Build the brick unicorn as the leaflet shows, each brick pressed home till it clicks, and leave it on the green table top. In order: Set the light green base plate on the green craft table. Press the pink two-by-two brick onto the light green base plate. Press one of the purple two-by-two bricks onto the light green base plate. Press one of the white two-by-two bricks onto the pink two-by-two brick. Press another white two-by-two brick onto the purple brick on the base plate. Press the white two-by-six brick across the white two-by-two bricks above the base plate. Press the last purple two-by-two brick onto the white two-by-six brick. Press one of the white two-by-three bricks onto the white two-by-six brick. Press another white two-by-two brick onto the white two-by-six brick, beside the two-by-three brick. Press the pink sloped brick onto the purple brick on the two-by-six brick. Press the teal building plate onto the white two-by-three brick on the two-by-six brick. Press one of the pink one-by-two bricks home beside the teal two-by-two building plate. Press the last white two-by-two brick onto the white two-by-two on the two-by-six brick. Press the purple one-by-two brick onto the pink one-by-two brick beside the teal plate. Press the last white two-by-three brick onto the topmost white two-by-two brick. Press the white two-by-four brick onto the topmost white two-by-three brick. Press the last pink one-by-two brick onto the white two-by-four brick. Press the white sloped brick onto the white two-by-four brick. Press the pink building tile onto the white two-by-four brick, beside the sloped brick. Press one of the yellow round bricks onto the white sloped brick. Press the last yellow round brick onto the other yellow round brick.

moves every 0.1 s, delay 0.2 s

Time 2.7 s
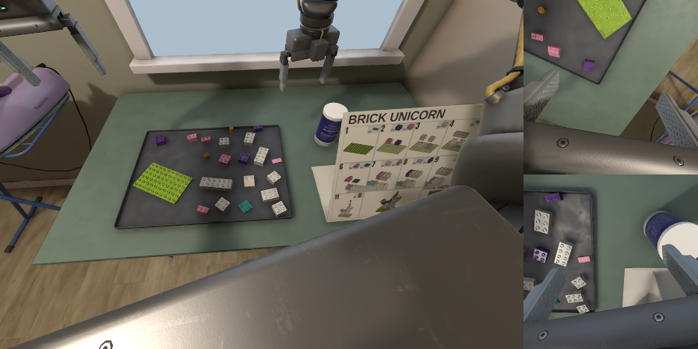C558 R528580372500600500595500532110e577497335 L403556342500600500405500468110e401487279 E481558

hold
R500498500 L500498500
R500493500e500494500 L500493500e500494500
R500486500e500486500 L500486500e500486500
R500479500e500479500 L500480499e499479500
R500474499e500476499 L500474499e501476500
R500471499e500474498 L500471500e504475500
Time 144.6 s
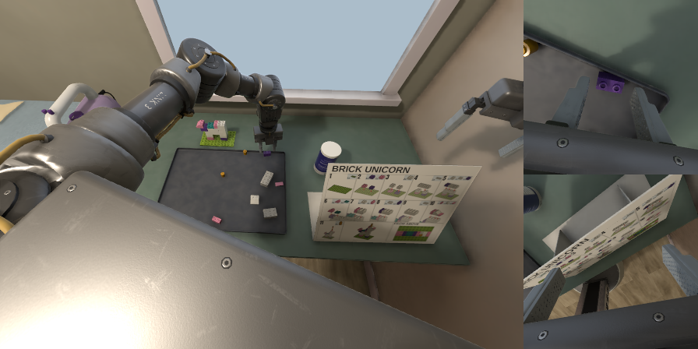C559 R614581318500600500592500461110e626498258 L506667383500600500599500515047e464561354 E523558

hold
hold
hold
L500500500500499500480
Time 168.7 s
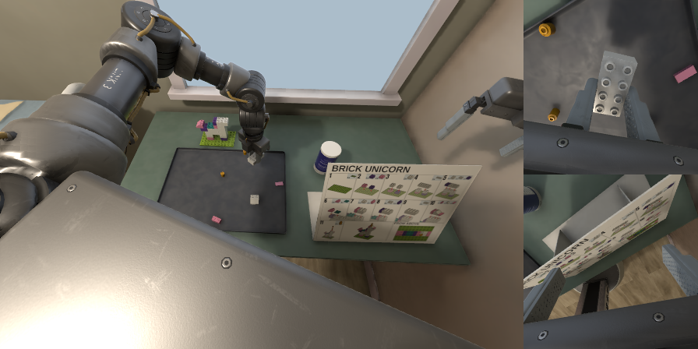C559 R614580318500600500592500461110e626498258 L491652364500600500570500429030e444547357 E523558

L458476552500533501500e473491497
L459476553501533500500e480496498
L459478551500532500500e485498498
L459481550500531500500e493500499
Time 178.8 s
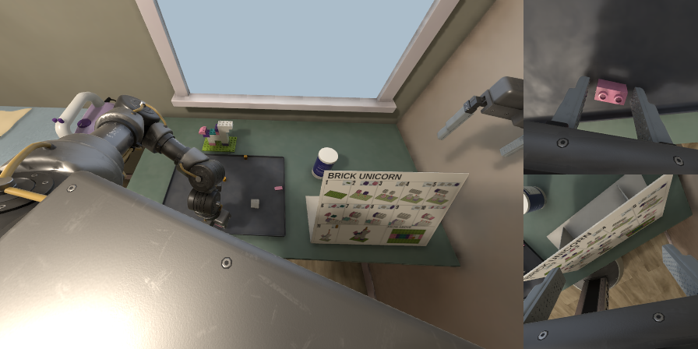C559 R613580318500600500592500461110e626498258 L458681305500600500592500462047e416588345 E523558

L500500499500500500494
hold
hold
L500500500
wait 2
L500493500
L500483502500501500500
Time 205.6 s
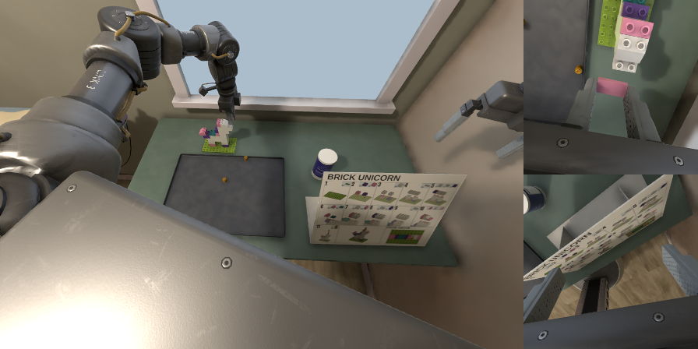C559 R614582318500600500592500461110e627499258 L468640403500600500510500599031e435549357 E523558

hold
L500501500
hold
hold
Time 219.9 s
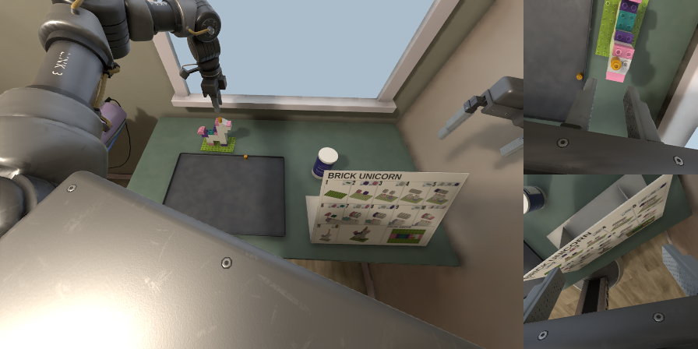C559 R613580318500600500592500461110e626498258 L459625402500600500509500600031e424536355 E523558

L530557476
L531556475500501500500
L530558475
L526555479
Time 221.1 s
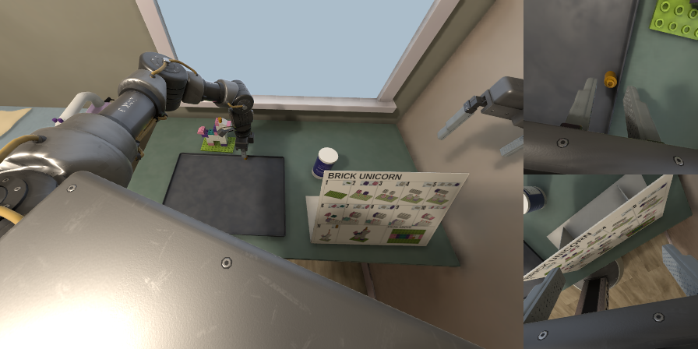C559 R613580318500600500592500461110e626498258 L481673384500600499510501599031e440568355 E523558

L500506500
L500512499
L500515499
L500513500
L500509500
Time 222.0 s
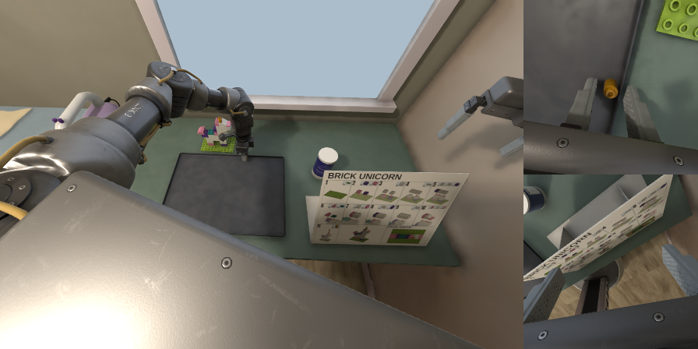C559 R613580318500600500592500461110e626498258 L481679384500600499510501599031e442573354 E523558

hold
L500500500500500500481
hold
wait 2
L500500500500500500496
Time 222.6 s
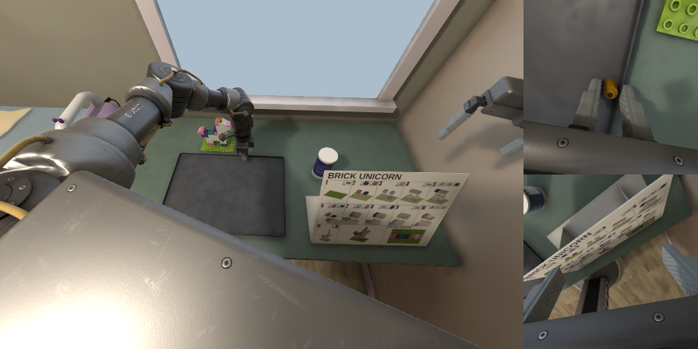C559 R613580318500600500592500461110e626498258 L481680384500600500510500599016e442573354 E523558

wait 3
L500493500
L500484500
L498468501
L495454503e483467505
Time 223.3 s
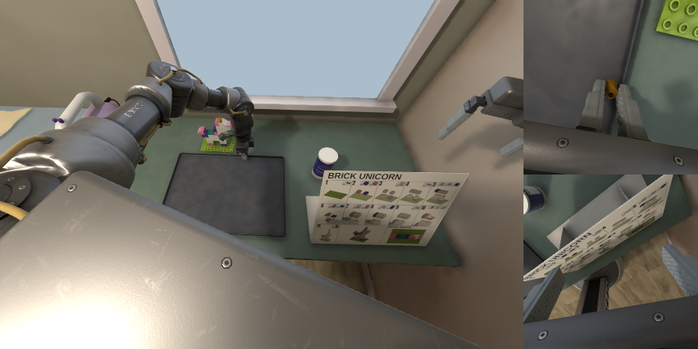C559 R613580318500600500592500461110e626498258 L481678384500600500510500599014e442572354 E523558

L489442509500499500500e479459505
L482437514e478456503
L475437519e477458501
L472437522e477459500
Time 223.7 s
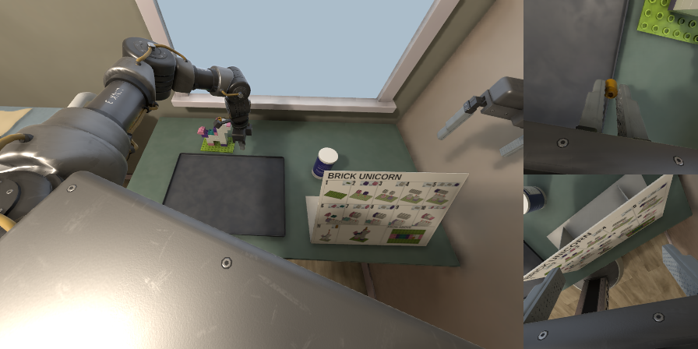C559 R613580318500600500592500461110e626497258 L478660386500600500509500600014e436561356 E523558

L469439523e480462497
L470438524e485464496
L471442523e489465495
L474451520e496466495
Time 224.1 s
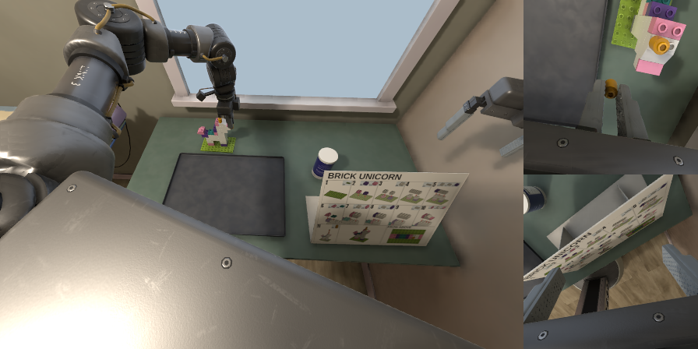C559 R613580318500600500592500461110e626498258 L467636395500600500509500600014e427545356 E523558

L478471517e499477496
L483493514e501493499
L489520509e502511502
L495536505500499500500e502525504
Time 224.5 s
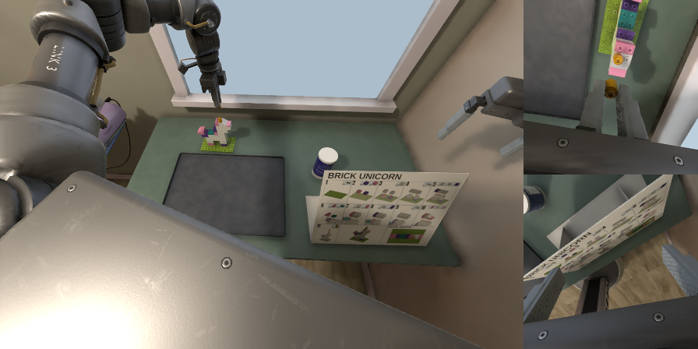C559 R613580318500600500592500461110e626498258 L457619403500600500510500600014e424533354 E523558

L498537502e500524503
L500525500e500517502
L500512499
hold
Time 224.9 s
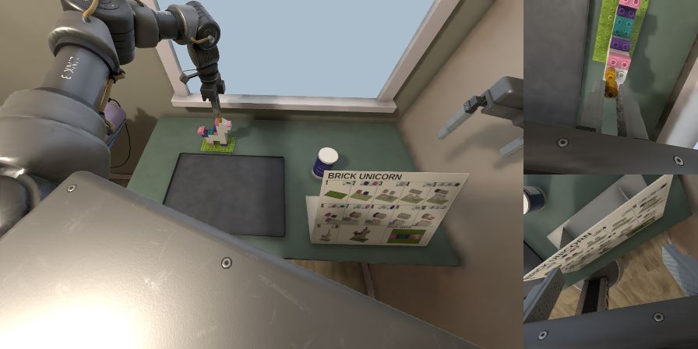C559 R613580318500600500592500461110e626498257 L455631404500600499509501600014e425539355 E523558

L500500500
hold
hold
L500503500
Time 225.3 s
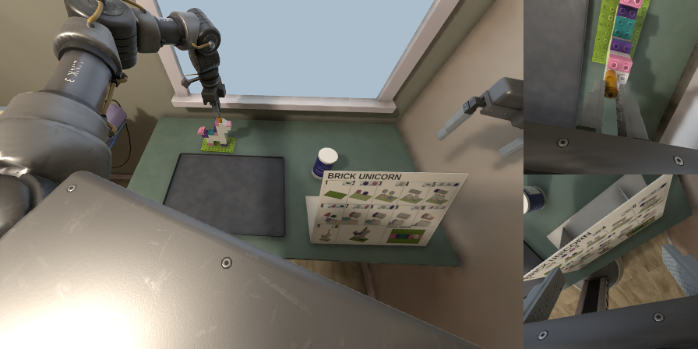C559 R613580318500600500592500461110e626498258 L455633404500600500509500600014e425542356 E523558

L500505500
L500505500
L501504500
hold
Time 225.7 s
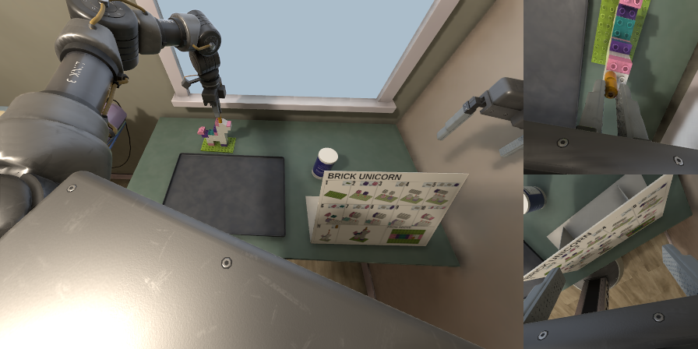C559 R613580318500600500592500461110e626498258 L455635404500600500509500600014e425543356 E523558

L502501500
L500500501
L499501501
L498500500
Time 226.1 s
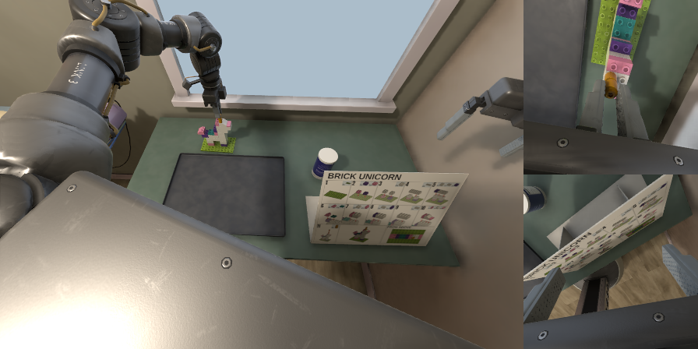C559 R613580318500600500592500461110e626498258 L456635404500600500509500600014e426543356 E523558

L498500498
L500500498
L502500499
L501500500
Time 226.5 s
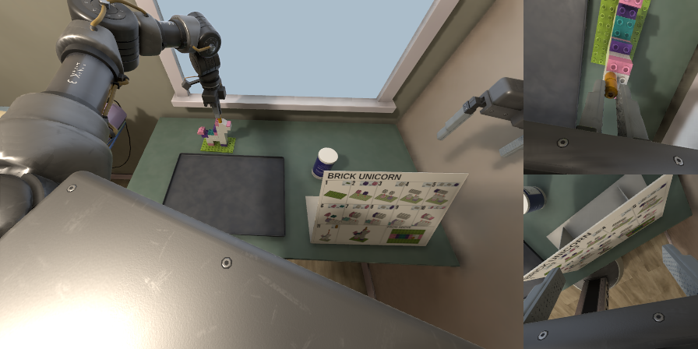C559 R613580318500600500592500461110e626498258 L455635404500600500509500600014e425543356 E523558

L499501501
L499503501
L499505501
L499506501
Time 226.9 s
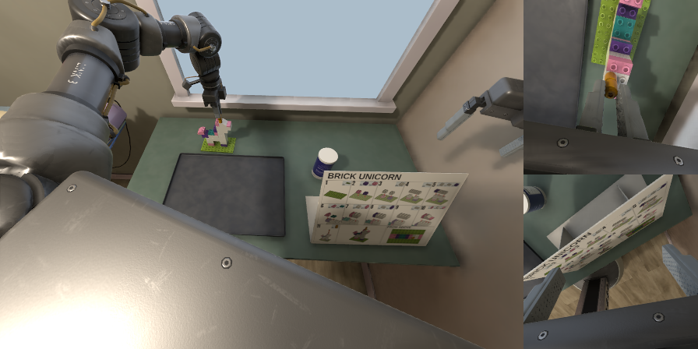C559 R613580318500600500592500461110e626498258 L455635404500600500509500600014e425543356 E523558

L499504501
L499502501
L499501500
hold
hold
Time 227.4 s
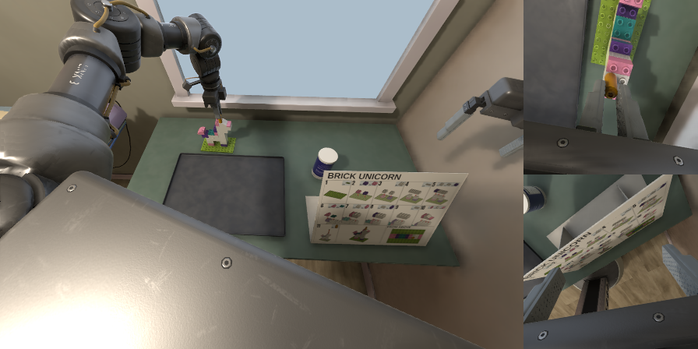C559 R613580318500600500592500461110e626498258 L455636404500600500509500600014e426544356 E523558

hold
L499501500500500500536
hold
hold
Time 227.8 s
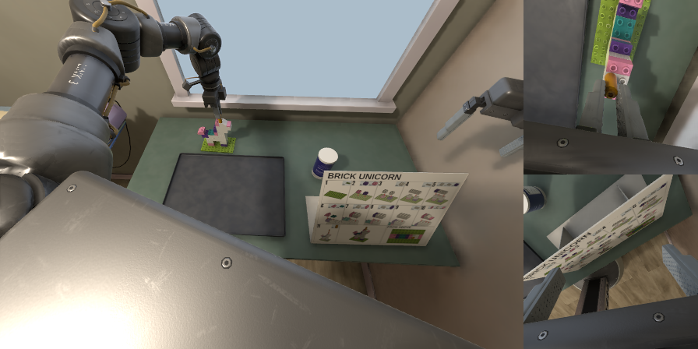C559 R613580318500600500592500461110e626498258 L455636404500600500509500600014e426544356 E523558

hold
hold
hold
L501498500
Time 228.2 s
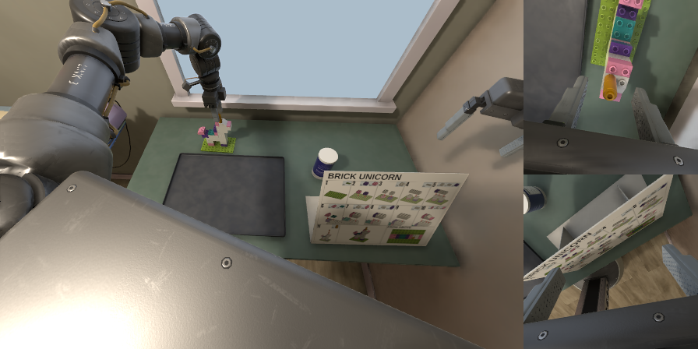C559 R613580318500600500592500461110e626498258 L455637404500600500509500600050e426544356 E523558

L500492500
L500484499
L501475491
L502471478
L504477458
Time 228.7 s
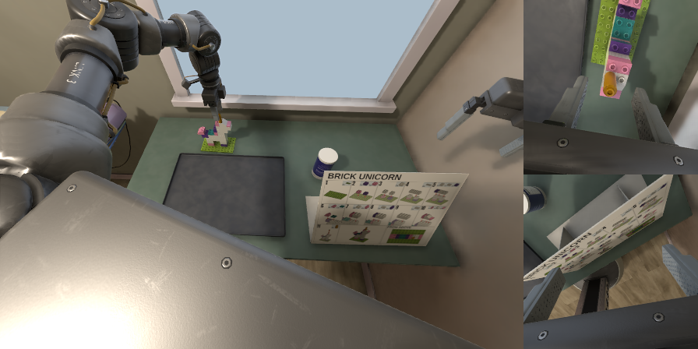C559 R613580318500600500592500461110e626498258 L455634404500600500509500600050e425542355 E523558

L505487441e464486488
L506494434e467484487
L506495437500500500500e476486489
L505497451
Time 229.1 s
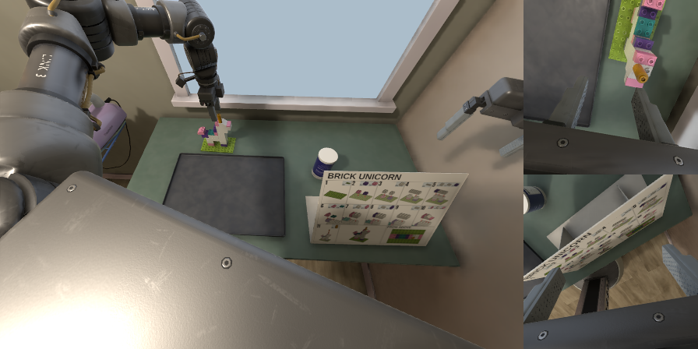C559 R613580318500600500592500461110e626498258 L457625390500600500509500600050e414536352 E523558

L503499468
L502500485
hold
hold
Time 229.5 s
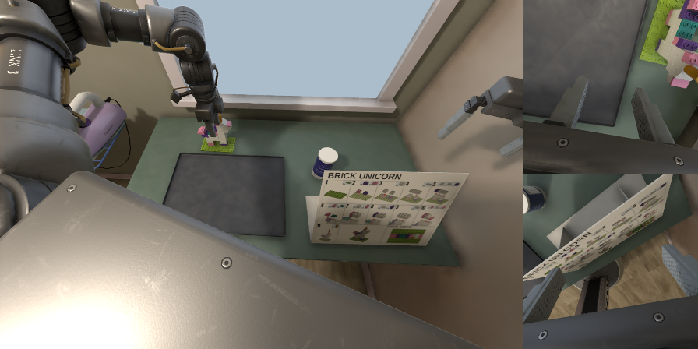C559 R613580318500600500592500461110e626498258 L459623371500600501509499600050e406532349 E523558

hold
hold
hold
hold
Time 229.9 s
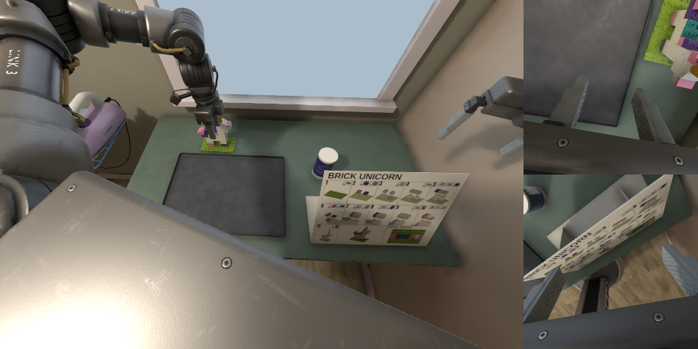C559 R613580318500600500592500461110e626498258 L459623369500600500509500600050e406532349 E523558

hold
hold
hold
hold
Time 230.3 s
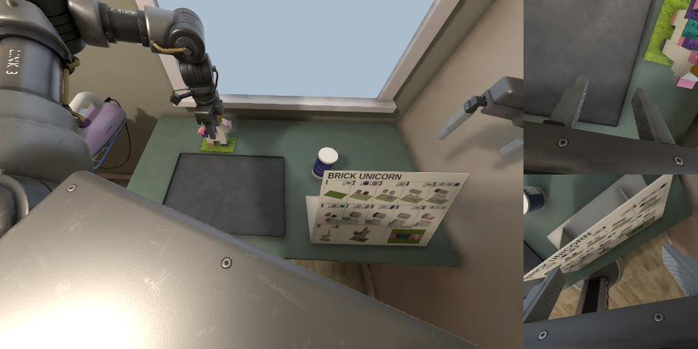C559 R613580318500600500592500461110e626498258 L459623369500600500509500600050e406532349 E523558

hold
hold
hold
hold
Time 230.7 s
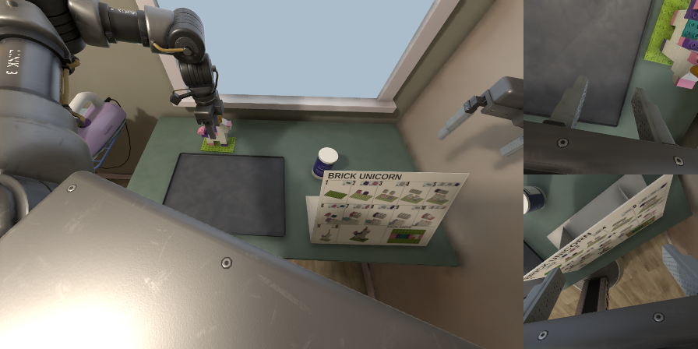C559 R613580318500600500592500461110e626498258 L459623369500600500509500600050e406532349 E523558

done
